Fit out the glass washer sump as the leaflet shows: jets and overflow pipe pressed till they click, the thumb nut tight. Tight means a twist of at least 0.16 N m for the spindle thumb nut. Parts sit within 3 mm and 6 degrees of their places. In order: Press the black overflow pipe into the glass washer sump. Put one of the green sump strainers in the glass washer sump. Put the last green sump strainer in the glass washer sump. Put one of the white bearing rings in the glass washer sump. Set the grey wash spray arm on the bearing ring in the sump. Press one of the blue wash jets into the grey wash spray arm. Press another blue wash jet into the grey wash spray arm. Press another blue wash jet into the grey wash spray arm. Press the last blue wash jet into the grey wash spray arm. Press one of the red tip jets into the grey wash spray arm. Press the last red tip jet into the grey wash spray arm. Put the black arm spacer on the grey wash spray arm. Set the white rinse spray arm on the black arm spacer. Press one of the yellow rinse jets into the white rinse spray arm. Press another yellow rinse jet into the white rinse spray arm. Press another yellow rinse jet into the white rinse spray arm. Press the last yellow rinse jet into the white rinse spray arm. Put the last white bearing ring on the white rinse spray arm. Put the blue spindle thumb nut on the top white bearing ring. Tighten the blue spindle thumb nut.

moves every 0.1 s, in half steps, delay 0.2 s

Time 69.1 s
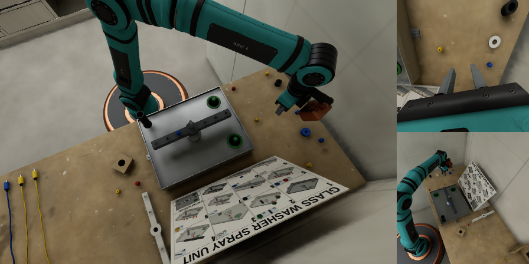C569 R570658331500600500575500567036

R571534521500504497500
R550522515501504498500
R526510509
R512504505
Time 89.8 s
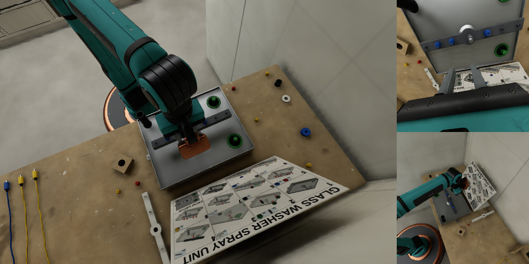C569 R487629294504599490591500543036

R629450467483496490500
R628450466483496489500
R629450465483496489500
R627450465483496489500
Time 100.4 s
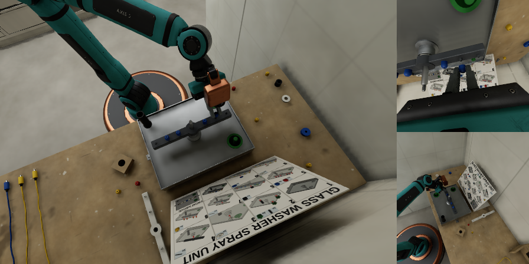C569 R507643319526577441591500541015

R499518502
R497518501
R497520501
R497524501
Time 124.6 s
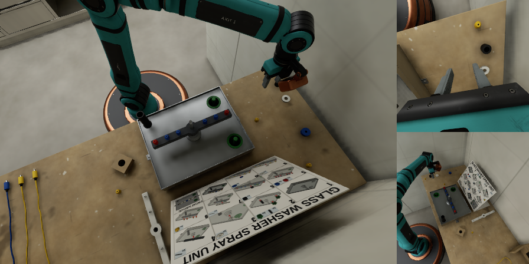C569 R564659361499600500591501540046

R539522535
R522512520
hold
hold
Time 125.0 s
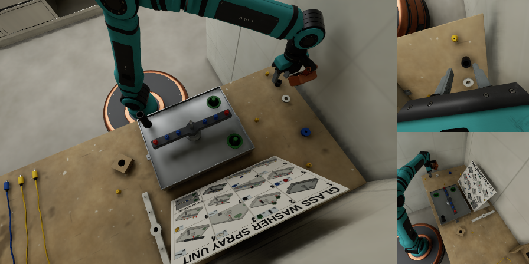C569 R575666370500600500591501540046

hold
hold
R498508499
R498518499
R498532499
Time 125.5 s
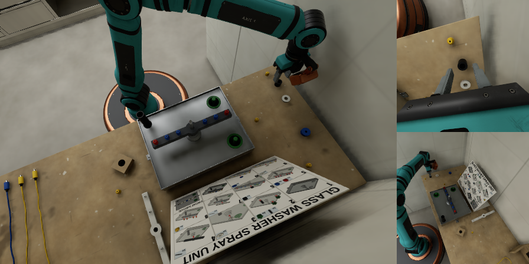C569 R576667371500600500591500540046

R497538501
R497536501
R497528501
R497516501
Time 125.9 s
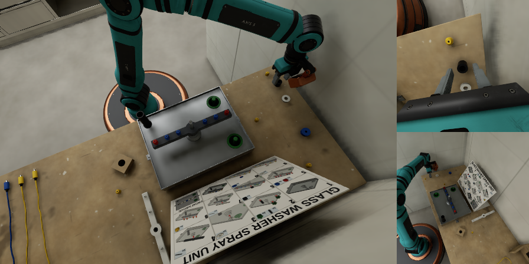C569 R576671371500600500591500540046

hold
hold
R497498501500500500460
R497498501500500500460
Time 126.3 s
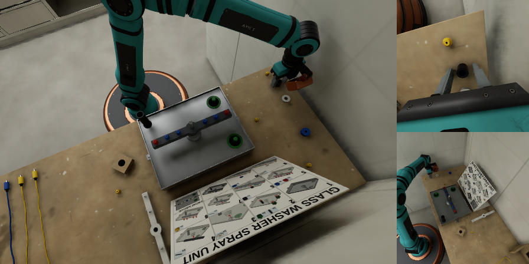C569 R576675371500600500591500540046

R497498501500500500460
R497498501500500500475
R497496501
R497490501
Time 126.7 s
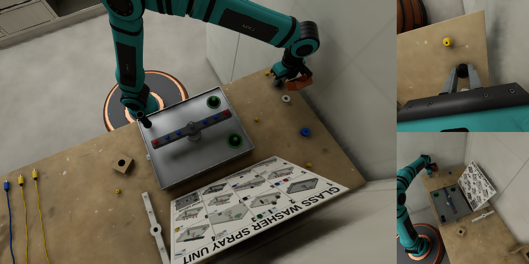C569 R576675371500600500591500540024

R497482501
R497470501
R497464501
R500464500
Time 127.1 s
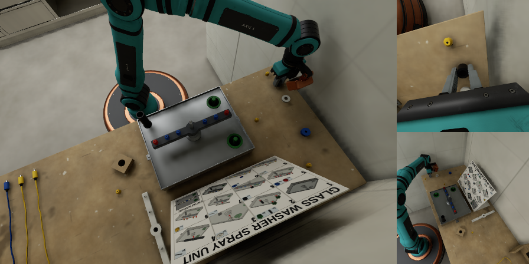C569 R576674371500600500591500540024

R499468502
R499478502
R497486501
hold
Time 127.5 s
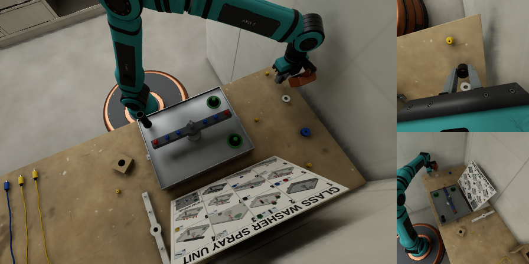C569 R576669371500600500591500540024

hold
hold
R487490494
R474482484
R452468470
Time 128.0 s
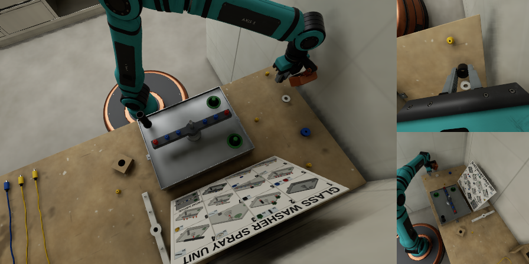C569 R576668371500600500591500540024

R434456457
R415446445
R403442437
R394444433
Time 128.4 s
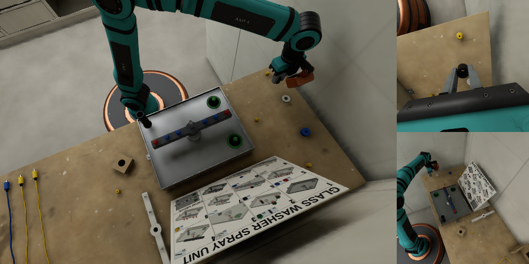C569 R570664367500600500591500540024

R391446430
R389450429
R390452427
R389454429
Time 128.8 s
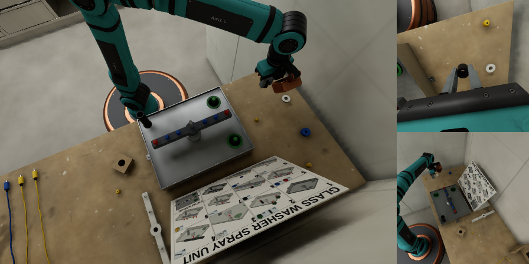C569 R553655356500600501591500540024

R387452428
R387454428
R388452427
R388454427
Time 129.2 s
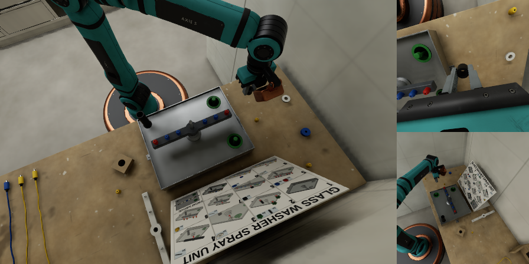C569 R535648343500600501592499540024

R388452427
R388452427
R388452427
R387454428
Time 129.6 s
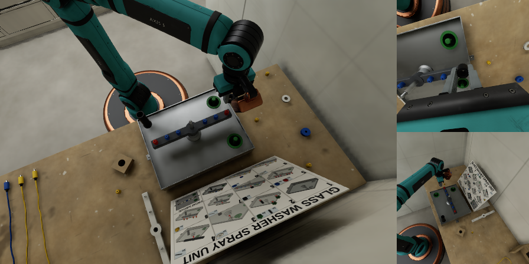C569 R517640331500600501592499540024

R391458430
R401464437
R415474445
R437490459
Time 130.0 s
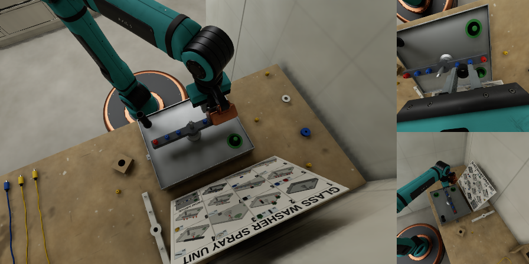C569 R498633319500600501592499540024

R457502473
R478506486
hold
hold
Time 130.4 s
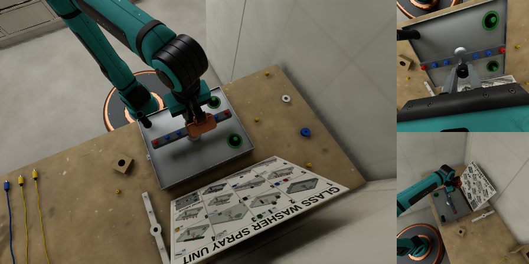C569 R487630311500600500591500540024

hold
R499512502
R499526502
R499544502
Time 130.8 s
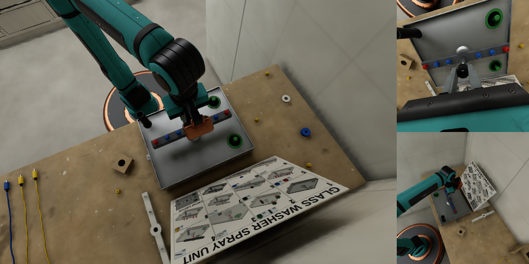C569 R486631310500600500591500540024

R499554502
R499562502
R497560501
R497552501
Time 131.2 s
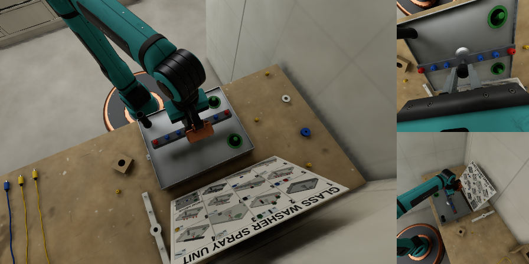C569 R486639310500600500591500540024

R497542501
hold
R499512502
hold
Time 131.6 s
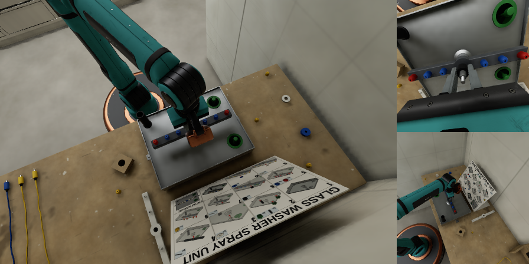C569 R486647310500600500591500540024

hold
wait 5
R498498504500500500515
R498498504500500500513
hold
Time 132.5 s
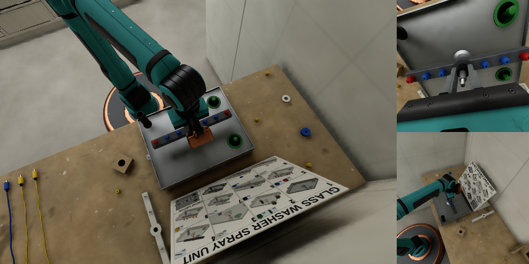C569 R486648310500600500591500540024

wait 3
R499484502
R498464499
R498436499
R496414498
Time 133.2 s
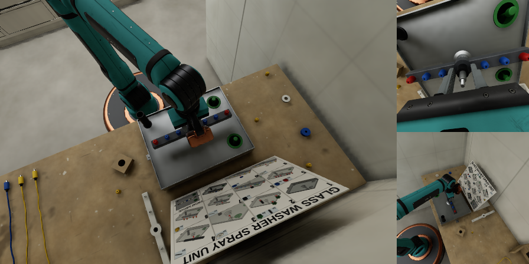C569 R486648310500600500591500540037

R494398489498500499500
R488394473496500498500
R480406447495500498500
R470426423495500498515
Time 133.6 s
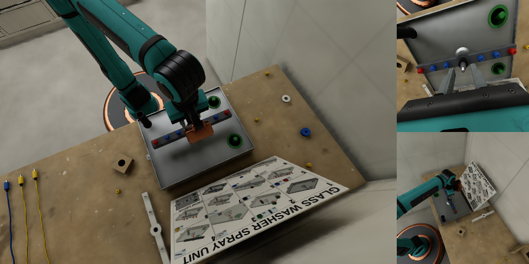C569 R485636310500600500591500540037

R461454400493500497500
R453476383491500496500
R449490374489500495500
R448496370488500497500
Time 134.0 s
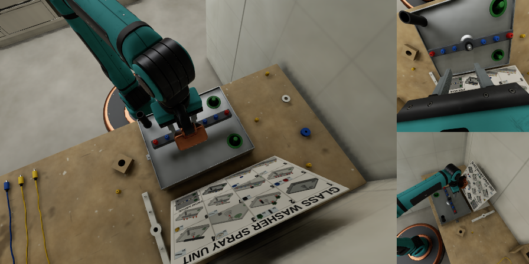C569 R482622298502600497591500541052

R448498370488500497500
R449500368488500497500
R449502368488500497500
R449504368486500496500
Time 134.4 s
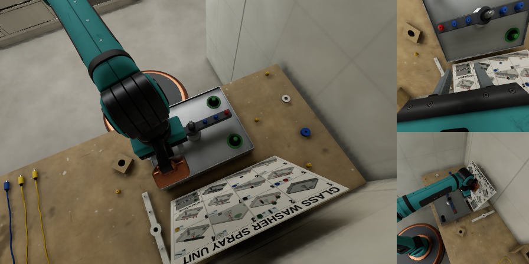C569 R474621277504600492591499541052

R448512370486500496500
R449526374489500495500
R453550385489500495500
R461574397491500496500
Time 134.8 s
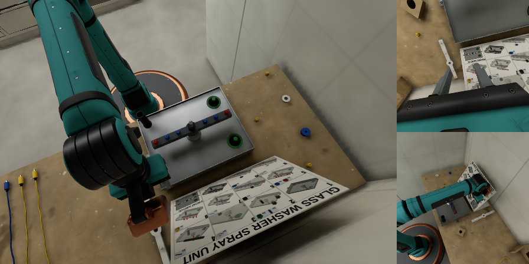C569 R465622255507599485591500541052

R467598417492500499500
R473614433492500499500
R478626446
R484626458
